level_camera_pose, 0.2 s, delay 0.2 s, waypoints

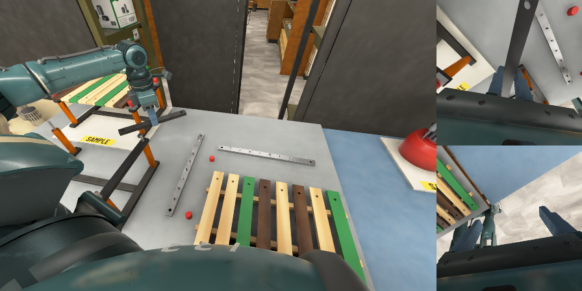R 477 258 -8, 0 100 0, 87 0 -49, 110. L -222 363 491, 1 100 1, 49 0 -87, 21. Base. Head 30 45. Camera 518, 0 70 71, 100 0 0
R619564248500600500587500451110 L444591373501600501549500413021 B500500500 E500500

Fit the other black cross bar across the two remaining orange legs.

L421583367500600501567501425000
